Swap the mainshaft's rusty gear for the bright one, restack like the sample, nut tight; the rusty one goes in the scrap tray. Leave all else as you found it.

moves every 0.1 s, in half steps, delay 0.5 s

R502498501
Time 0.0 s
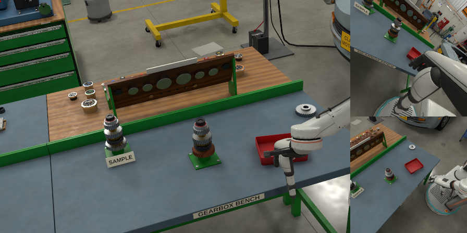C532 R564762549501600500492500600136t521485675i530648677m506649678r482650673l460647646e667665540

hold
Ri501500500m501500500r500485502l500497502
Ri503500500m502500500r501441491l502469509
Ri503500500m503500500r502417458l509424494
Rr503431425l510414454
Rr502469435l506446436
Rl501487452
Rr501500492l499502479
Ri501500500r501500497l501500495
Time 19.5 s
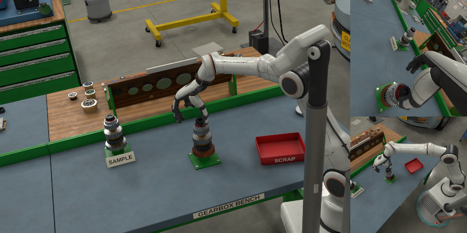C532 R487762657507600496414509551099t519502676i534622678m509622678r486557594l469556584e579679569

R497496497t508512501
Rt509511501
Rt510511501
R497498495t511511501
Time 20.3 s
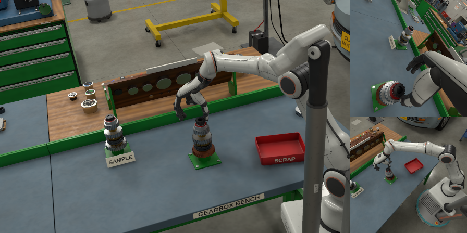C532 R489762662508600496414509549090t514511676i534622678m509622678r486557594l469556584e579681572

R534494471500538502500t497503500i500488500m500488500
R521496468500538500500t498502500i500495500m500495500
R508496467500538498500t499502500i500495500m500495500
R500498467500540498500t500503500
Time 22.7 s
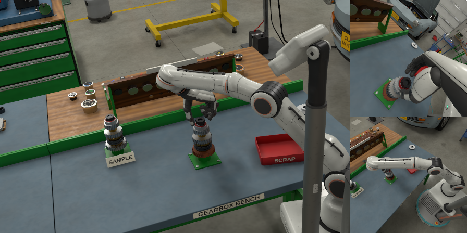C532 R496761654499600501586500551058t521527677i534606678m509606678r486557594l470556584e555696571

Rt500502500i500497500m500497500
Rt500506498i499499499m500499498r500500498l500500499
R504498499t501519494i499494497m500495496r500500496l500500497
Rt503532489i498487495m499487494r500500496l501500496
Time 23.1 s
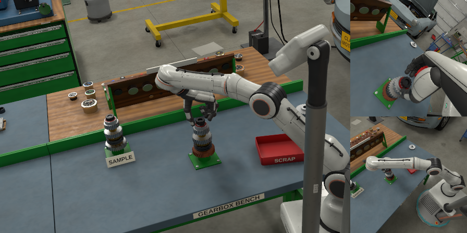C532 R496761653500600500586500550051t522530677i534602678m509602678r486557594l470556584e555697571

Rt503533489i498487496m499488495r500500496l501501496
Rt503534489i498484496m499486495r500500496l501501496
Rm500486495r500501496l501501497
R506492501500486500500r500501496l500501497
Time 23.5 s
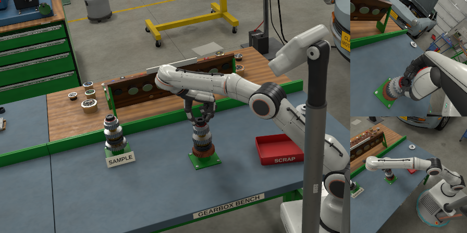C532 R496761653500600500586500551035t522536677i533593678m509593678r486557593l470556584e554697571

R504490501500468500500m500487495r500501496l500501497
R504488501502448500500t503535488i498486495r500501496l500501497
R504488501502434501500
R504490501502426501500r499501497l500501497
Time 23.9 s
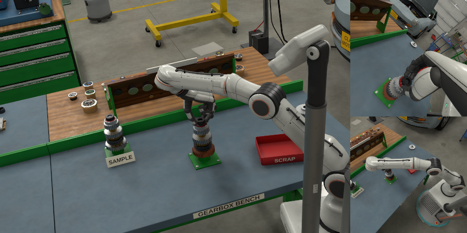C532 R496761653500600500586500551030t522540676i533590677m508590676r486557588l470557579e554697571

R504488501502420501500
R502488501502414501500
R502488501501416504500r500502499
R502488500501420504500
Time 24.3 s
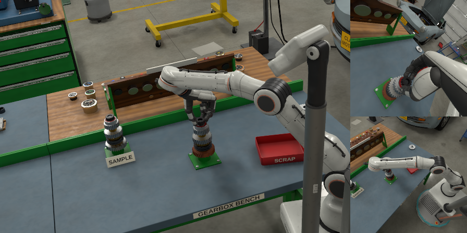C532 R496761653501600499573500568030t522539676i533589677m508589676r486558583l470558575e560690567

R502488500503422503500
R502488500503432503500
R502488500501444504500
R502488500501450504500
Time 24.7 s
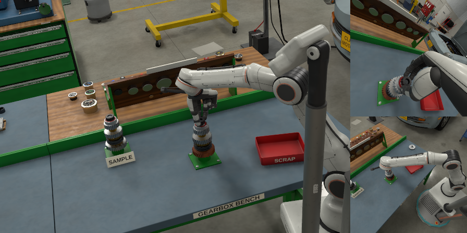C532 R496761653501600499523500597029t522539676i533590677m508589676r486559580l469559572e574677559

R502488500501452504500
R502488500500452502500
R502490500500452502500
R502490500500452502500
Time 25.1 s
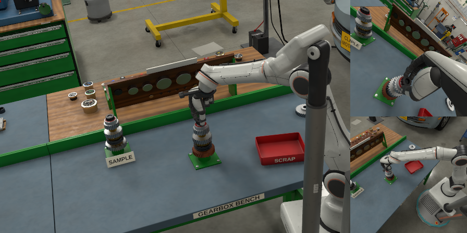C532 R496761653501600499468501595029t522539676i533590677m508590677r486560580l469559572e585672555

R502488500500452502500
R502488500500452502500
R502488500499448502500
R502488500499442502500
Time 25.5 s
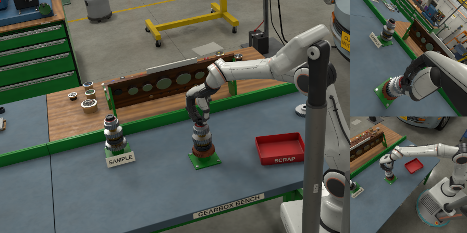C532 R496761653501600500436501577029t522540676i533590677m508590677r486560580l469559572e588671556

R500488500499438502500
R500490498499432502500
R501488498498424500500
R501488498498418500500t501533489i498484495r499501499
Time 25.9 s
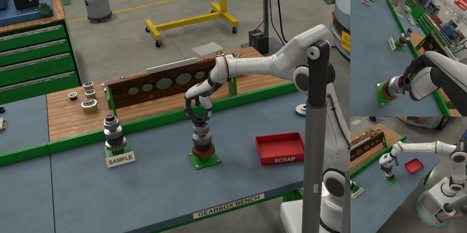C532 R496761653501600501413501549029t522540676i533591677m508590677r486560580l469559572e588673560

R501490498498422500500
R503496497498426499500
R501498498498432499500
R501496498498442499500
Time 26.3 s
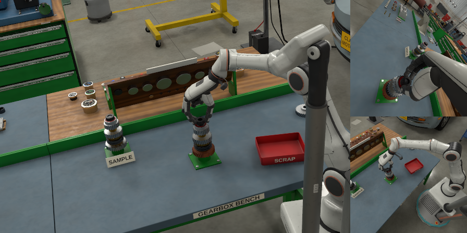C532 R496760653500600501400500506029t522540676i533591677m508590677r486560580l469559572e585678570

R503496497498454499500
R503496495498474499500
hold
hold
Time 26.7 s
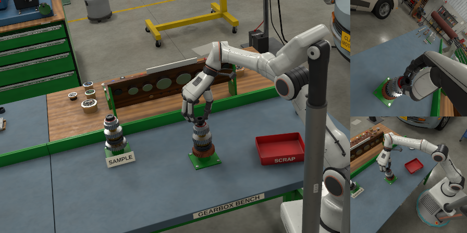C532 R496759653500600501414500449029t521540676i534590677m508591677r485561579l469559572e577691585

hold
hold
hold
R503496497
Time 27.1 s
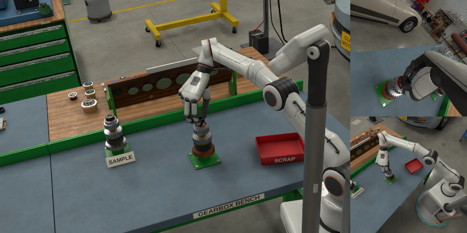C532 R496759653499600501435500424029t521540676i534590677m508591677r485561579l469559572e570706594

R505494495t504533489i497484495m500485494
hold
hold
hold
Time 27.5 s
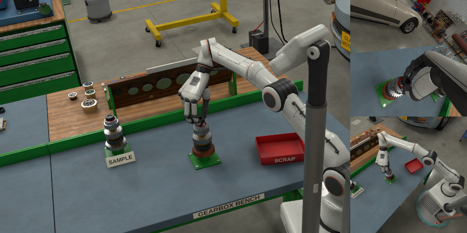C532 R496759653500600500436500424029t521540676i534590677m508591677r485561579l469559572e569707595

R504480499500502500500
R506462501500506500500
R521458509500514500500
R538466520500524500500
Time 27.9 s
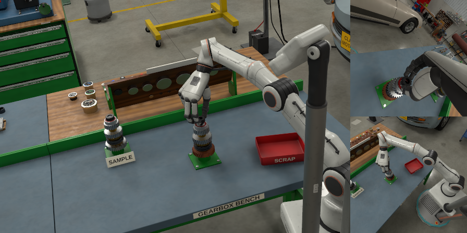C532 R496758652500600500436500424029t522540676i534591677m509591677r485561579l469559572e569706595

R553482532500532500500
R560496537500536502500
R559512539500538502500
R554520534502538501500
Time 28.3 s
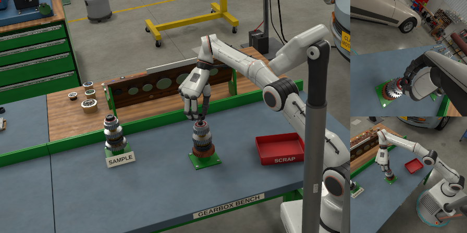C532 R497754653500600500433500426029t522540676i533591677m509591677r485561579l469559572e570706595

R546532528502538500500
R538540522502536500500
R531546519502536501500
R527548516502538501500
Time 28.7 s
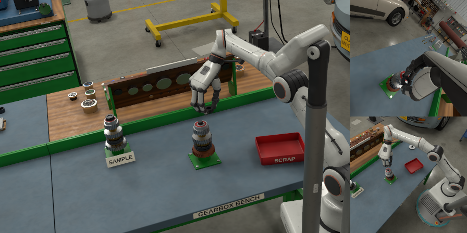C532 R508752660500600500417500444029t522540676i533591677m509591677r485561579l469559572e578697592

R523550511502538501500
R518552508502538500500
R516556506502538500500
R512556507502538501500
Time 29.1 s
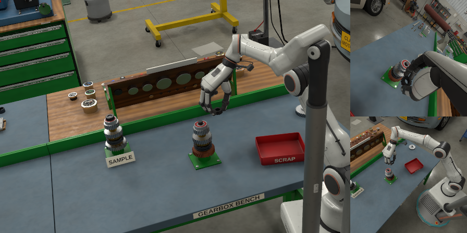C532 R516760666500600499405500469029t522540676i533591677m509591677r485561579l469559572e586689588

R512556505504536501500
R511558503504536501500
R508562500502538500500
R506564501502538500500
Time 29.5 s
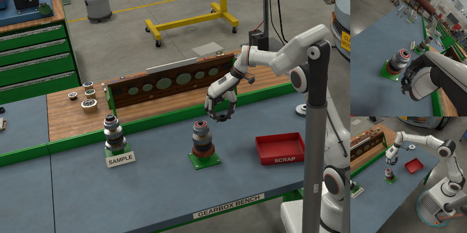C532 R520771669500600499400500498029t522540676i533591677m509591677r485561579l469559572e590684583

R504570501504538499500
R504574499504536501500
R501572498502530501500
R502564500502522500500
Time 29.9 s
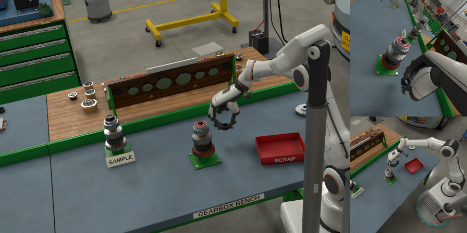C532 R523785671500600499403500526029t522540676i533591677m509591677r485561579l469559572e591681579

R502546500502512500500
R501530496502504500500t502525492i498487496m499489495
R500512498t501509498i499496499m500496499
Rt500499500i500501500m500501500
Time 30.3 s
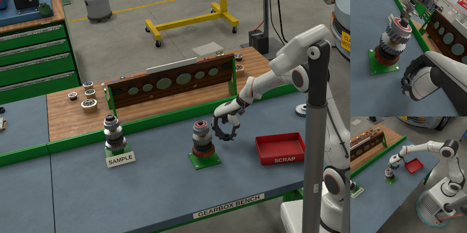C532 R523800671500600499414500552029t522540676i533591677m509591677r485561579l469559572e590681578

R501498498t500499500i500501500
Rt500498500i500502500m500502500
Rt500498500i500502500m500502500
Rt500494500i500506500m500505500r500499502l500499502
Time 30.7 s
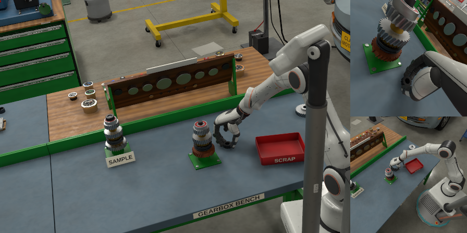C532 R524809672500600500419500558030t522540676i533591677m509591677r485561579l469559572e588683581

Rt500492500i500508500m500507500
Rt500492500i500506500r500497509l500499506
Rt499495501r500498506l502496506
R501496498l501498508
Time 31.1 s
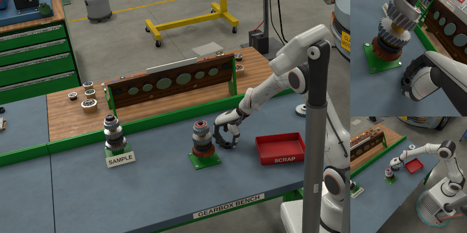C532 R523810672500600500419500558035t522538676i534594678m509593677r485561579l469559572e588683581

R501484498t500500501r500499507l501499507
R501472498t500505499i500499500m500499500r500499506l501500504
R502466500t501509499i500497500m500497500r500500501l501501499
R502470500t500502500i500500501m500501501r500500502l501500501
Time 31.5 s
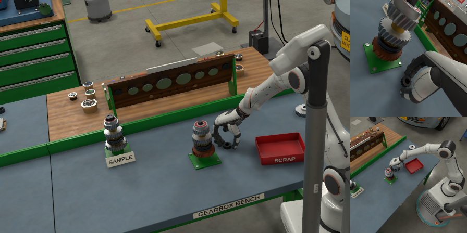C532 R523810672500600500419500558049t522530676i534601678m509600677r486558585l468558576e588683581

R504482499
Ri500502500
hold
hold
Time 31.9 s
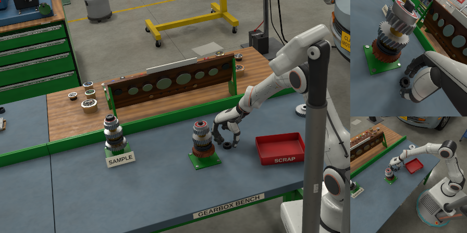C532 R523806671500600500419500558048t521532676i534601678m509600677r486557592l470555584e588682580

hold
hold
R500498498
hold
R500498500
